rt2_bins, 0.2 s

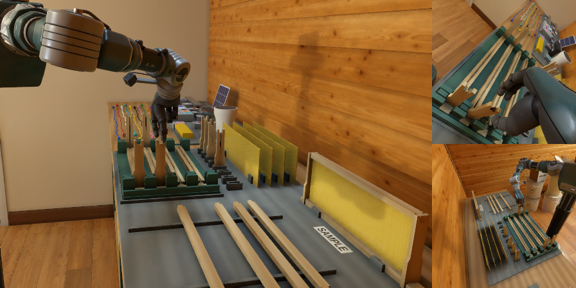R 375 -235 1051, 6 -1 -100, 19 98 0, 34, tips 15 22 125, 24 71 125, 7 71 125, -10 42 63, -22 40 57. Base. Camera -58 -1281 1323, 49 84 -25, 87 -50 3

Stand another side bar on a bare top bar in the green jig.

0 142 134 135 128 128 128 165 128 128 128 127 129 128 128 128 128 128 128 130 128 128 128 128 128 128
